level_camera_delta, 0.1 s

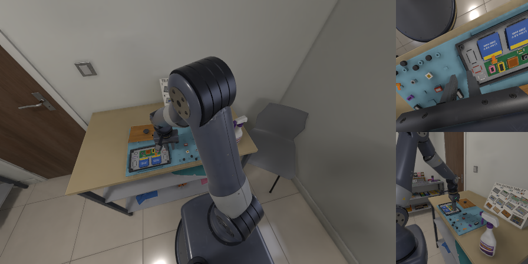R -147 610 393, 0 100 3, -99 0 -13, 22. Base. Camera 675, 0 77 63, 100 0 0

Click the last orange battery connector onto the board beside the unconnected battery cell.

R553501505502508500500 B500500500
